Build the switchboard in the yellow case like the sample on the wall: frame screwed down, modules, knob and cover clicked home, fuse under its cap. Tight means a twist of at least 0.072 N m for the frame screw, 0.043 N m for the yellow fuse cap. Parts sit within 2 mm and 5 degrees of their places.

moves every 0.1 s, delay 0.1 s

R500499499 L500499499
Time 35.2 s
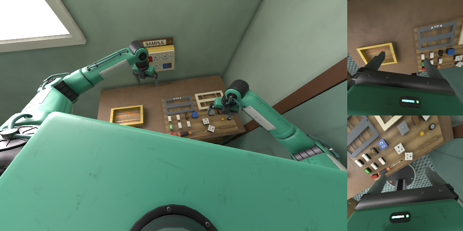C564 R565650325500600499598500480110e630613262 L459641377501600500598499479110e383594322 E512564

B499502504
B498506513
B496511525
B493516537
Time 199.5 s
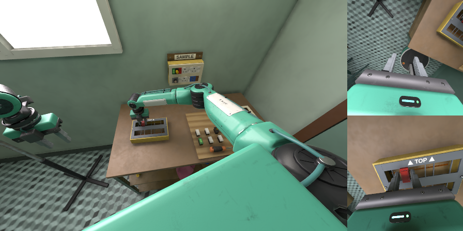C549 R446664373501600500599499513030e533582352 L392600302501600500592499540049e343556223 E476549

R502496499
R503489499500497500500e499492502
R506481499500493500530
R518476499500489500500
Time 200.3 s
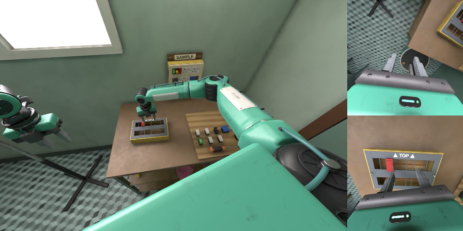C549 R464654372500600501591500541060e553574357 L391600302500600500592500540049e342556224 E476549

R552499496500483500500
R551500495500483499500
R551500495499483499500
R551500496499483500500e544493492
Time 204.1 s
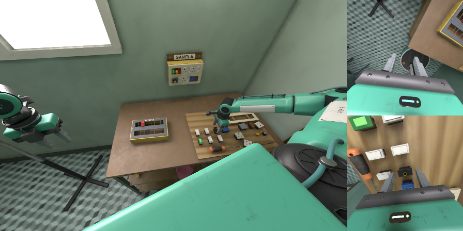C549 R572663364499600500485500599060e637562315 L391600303500600500592500540049e342556224 E476549

R473498494
R478505496
R488510497
R495506498
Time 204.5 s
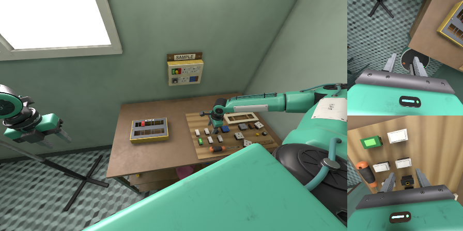C549 R563665362500600500485500599060e633563322 L391601303500600500592500540049e342556224 E476549

hold
hold
hold
hold
hold
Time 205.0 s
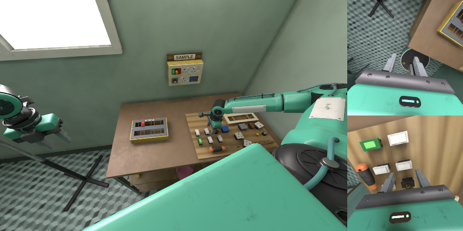C549 R562665362500600500485500599060e632563322 L391600303500600500592500540049e342556224 E476549

hold
R505494500
R511489501
R521491502
R527498503
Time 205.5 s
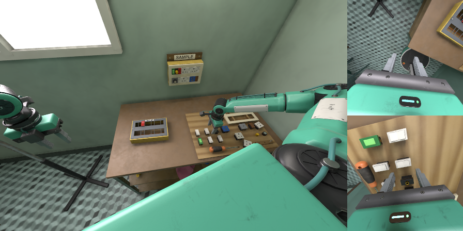C549 R566663363500600500485500599060e635562318 L391601303500600500592500540049e342556224 E476549

R522505503
R512509502
R505506500
R500501499
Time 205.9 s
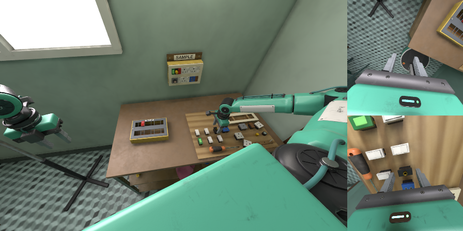C549 R573665364499600500485500599060e637562316 L391600303500600500592500540049e342556224 E476549

hold
hold
hold
hold
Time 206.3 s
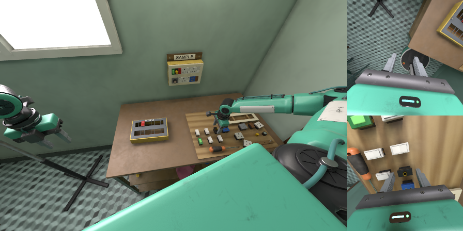C549 R573665364500600500485500599060e637562316 L391600303500600500592500540049e342556224 E476549

hold
hold
R500499499
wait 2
R496493498
R490488497
R479492496
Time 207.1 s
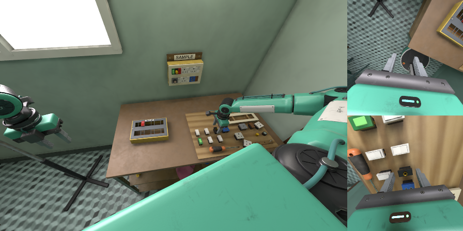C549 R572664364500600500485500599060e637562316 L391600303500600500592500540049e342556224 E476549

R472498495
R478505496
R488509498
R495506498
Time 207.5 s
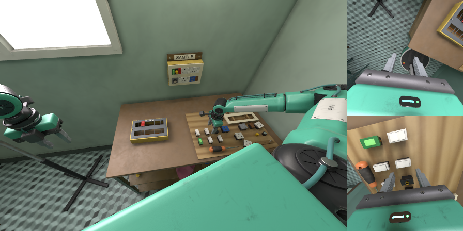C549 R563664363500600500485500599060e634563321 L391601303500600500592500540049e342556224 E476549

hold
hold
hold
hold
hold
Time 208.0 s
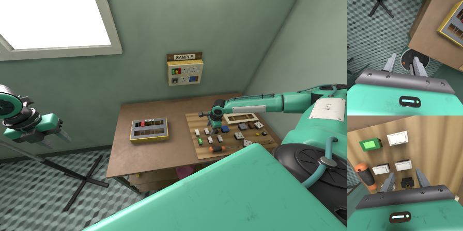C549 R562665362500600500485500599060e632564322 L391600303500600500592500540049e342556224 E476549

hold
R505493500
R511487500
R521491501
R528498503
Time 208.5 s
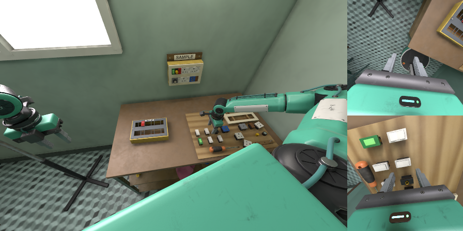C549 R564663363500600500485500599060e634563319 L391601303500600500592500540049e342556224 E476549

R523505503
R512509502
R505506500
R501501499
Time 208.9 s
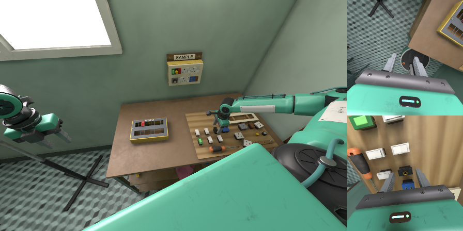C549 R573665364500600500485500599060e637562315 L391600303500600500592500540049e342556224 E476549

hold
hold
hold
hold
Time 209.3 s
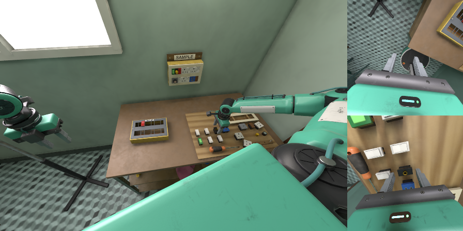C549 R574665364500600500485500599060e637562315 L391600303500600500592500540049e342556224 E476549

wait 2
R499503499
R499507499
R499508499
R500506499
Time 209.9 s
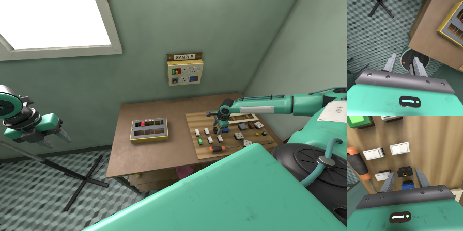C549 R574667364500600500485500599060e637562316 L391600303500600500592500540049e342556224 E476549

R500503499
hold
hold
R500499499500499500460
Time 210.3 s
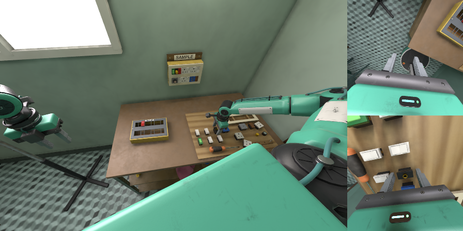C549 R574669364500600500485500599060e636563317 L391600303500600500592500540049e342556224 E476549

R500499499500499500460
R500499499500500500460
R499499499500500500490
R500499499500500500490
R500499499500500500490
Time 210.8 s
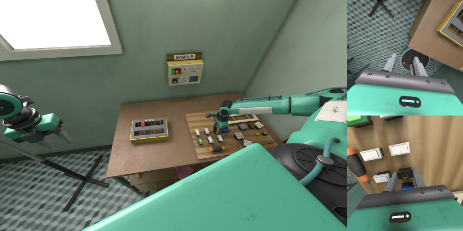C549 R574669364500600500484500599043e636563317 L391600303500600500592500540049e342556224 E476549

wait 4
R500489499
R499477499
R493465499
R484460500500501500500
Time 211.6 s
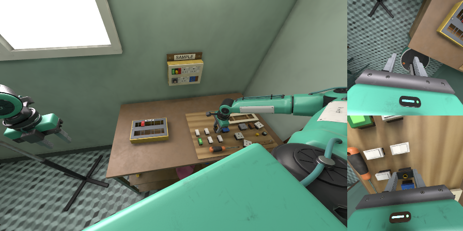C549 R573664364500600500484500599043e637562315 L391601303500600500592500540049e342556224 E476549

R469470501e490495516
R455484502
R448493504
R447498503
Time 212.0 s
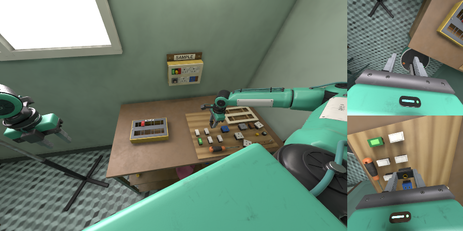C549 R557651365500600500485500599043e630561325 L391600303500600500592500540049e342556224 E476549

R448499502
R448499501
R448499502501501500500
R447499503e455504532
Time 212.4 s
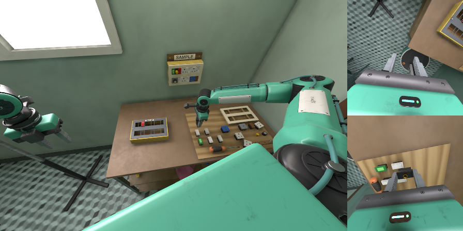C549 R534652367500600500486500599043e614564339 L391600302500600500592500540049e342556224 E476549

R447499502
R447498503
R448498503
R449499502e451504520
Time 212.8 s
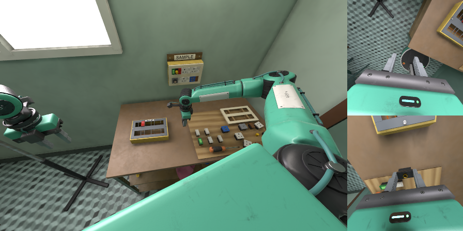C549 R511652368500600500486500599043e594567350 L391601302500600500592500540049e342556224 E476549

R448499502
R448498503
R448499503500501501500
R449499502
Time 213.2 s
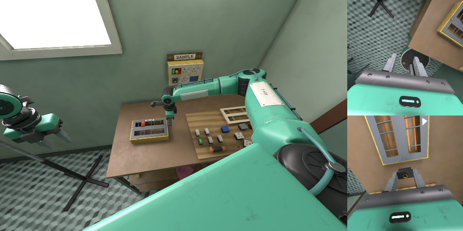C549 R487651370500600500486500599043e572569357 L391600302500600500592500540049e342556224 E476549

R448499502e449504505
R448499503e447504502
R448498503e446505499
R449499502e447505496
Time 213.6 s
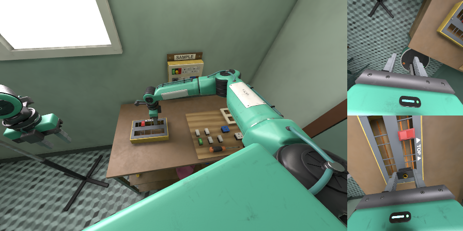C549 R467652371500600500487500599043e555570358 L391601302500600500592500540049e342556224 E476549

R452500502
R456501502
R468505502
R482508501
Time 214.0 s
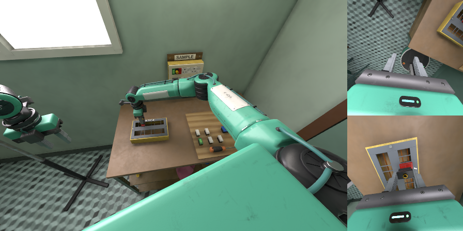C549 R443652372500600500487500599043e530574354 L392601302500600500592500540049e343556224 E476549

R493505500
hold
R502499500500501500500
hold
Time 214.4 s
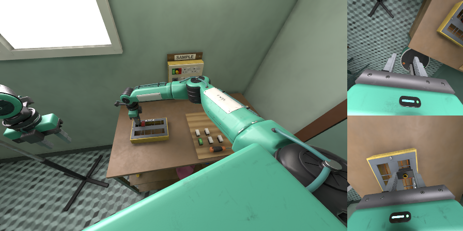C549 R439655373500600500487500599043e528575353 L392601302500600500592500540049e343556224 E476549

hold
hold
hold
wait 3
R503499499
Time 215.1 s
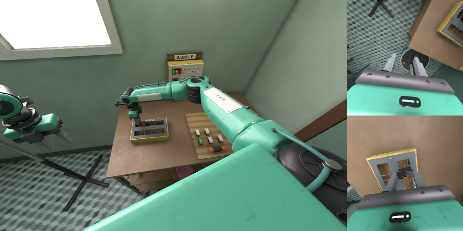C549 R439655373500600500488500599043e528575353 L392601302500600500592500540049e343556224 E476549

hold
hold
hold
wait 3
R501504499
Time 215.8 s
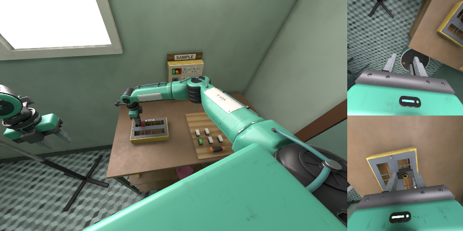C549 R440655373500600500488500599043e528575353 L392601302500600500592500540049e343556224 E476549

R501510499500499500500
R501513499
R501513499
R501515499
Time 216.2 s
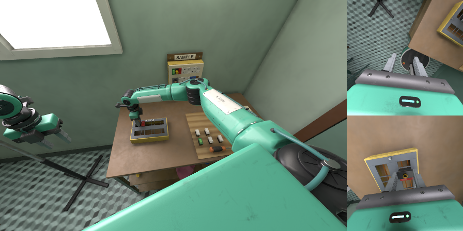C549 R440659372500600500487500599043e527578352 L392601302500600500592500540049e343556224 E476549

R501516500e496507496
R501516499
R501518499
R501516499500500500500
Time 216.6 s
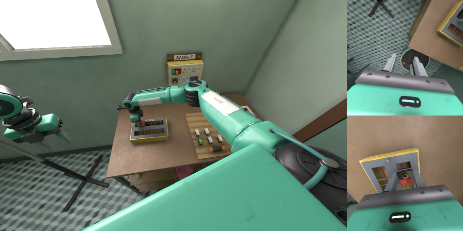C549 R439663373500600500487500599043e525579352 L391601303500600500592500540049e342556225 E476549

R501514499
hold
hold
R501508499
R501502499500500500510
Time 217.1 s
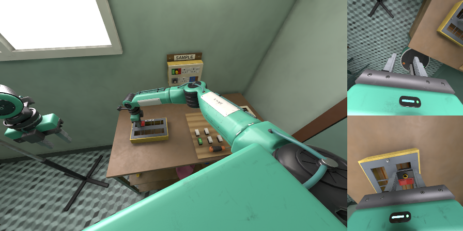C549 R439664374500600500487500599043e525580353 L391601303500600500592500540049e342557225 E476549

R501501499500500500508
hold
hold
R502497499
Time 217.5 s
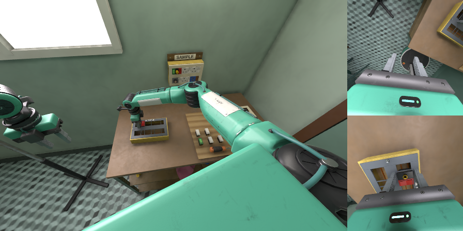C549 R440664372500600500487500599051e526580351 L392601302500600500592500540049e343556224 E476549

R503490499
R506481498500500500509
R519476494
R533477490e534483512
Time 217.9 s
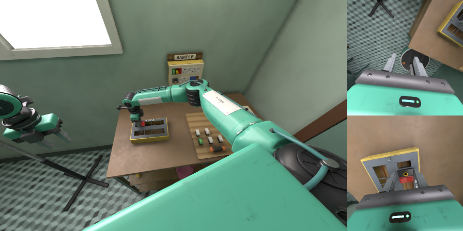C549 R441660372500600500487500599061e528578353 L392601302500600500592500540049e343556224 E476549

R543485488500499501500
R548494486
R550499485
R551500485
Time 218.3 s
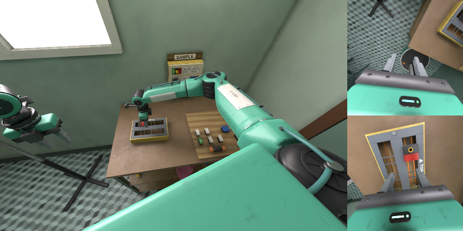C549 R460653366499600501486499599060e552571358 L392600302500600500592500540049e342556224 E476549

R551500485e546496499
R551500485e544494497
R550500485
R551501484
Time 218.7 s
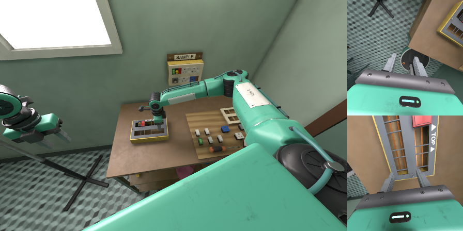C549 R479653361499600501486499599060e569569357 L391600302500600500592500540049e342556224 E476549

R550500485500499499500
R550500485
R550500485
R550500485e544494481
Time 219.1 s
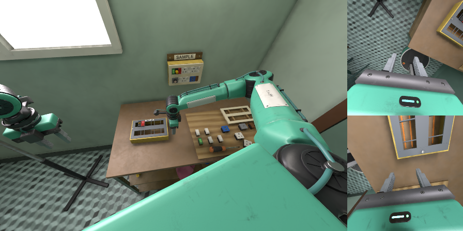C549 R501653354500600501486499599060e590568352 L391600302500600500592500540049e342556224 E476549

R549500485e543492479
R549500485e542493476
R549501484
R547503485
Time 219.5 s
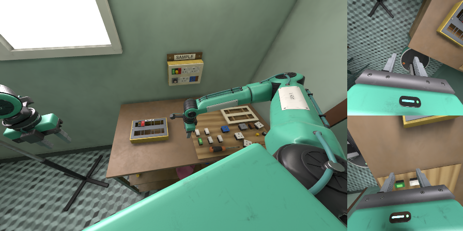C549 R526654347500600501486499599060e615564338 L391600302500600500592500540049e342556224 E476549

R540514488
R531524491
R517524495500499500500
R506519497
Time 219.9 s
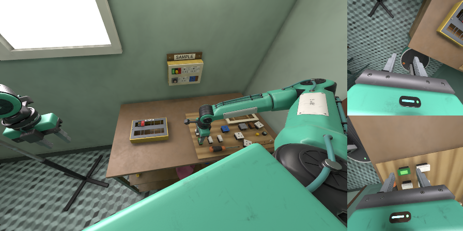C549 R541659343500600501486499599060e624565331 L391600303500600500592500540049e342556224 E476549

R501510499
R500502499
hold
hold
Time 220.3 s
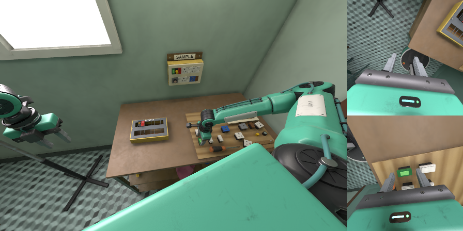C549 R542665342500600501485499599060e624567330 L391600303500600500592500540049e342556224 E476549

hold
hold
R499500500
R498500500
hold
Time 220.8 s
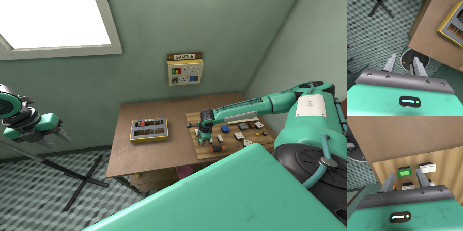C549 R542665342500600501485499599060e624567331 L391600303500600500592500540049e342556224 E476549

R500499499
hold
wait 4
R501503498
R502507497500499500500
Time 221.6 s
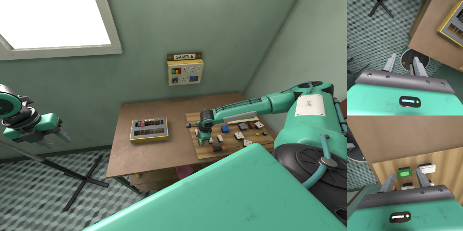C549 R542665342500600501485499599060e624567331 L391600303500600500592500540049e342556224 E476549

R502508498
R501507499
R501504500
hold
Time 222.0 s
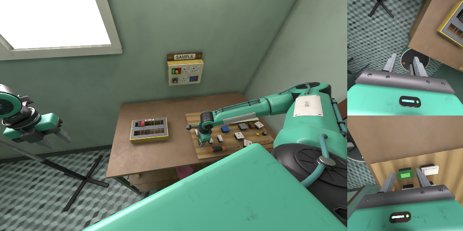C549 R542668342500600500484499599060e623568331 L391600303500600500592500540049e342556224 E476549

hold
R500499498500500500460
R500499499500500500460
R500499499500500500460
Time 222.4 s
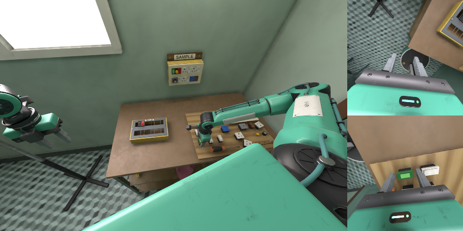C549 R543669342500600500484500599046e623568331 L391600303500600500592500540049e342556224 E476549

R500499499500500500490
R500500499500500500490
R500500499500500500490
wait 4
R500489499
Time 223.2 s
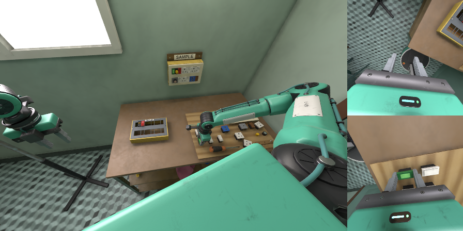C549 R543669342500600500484500599043e623568331 L391600303500600500592500540049e342556224 E476549

R499477499e504489498
R494465501
R486459503
R471469507500501500500
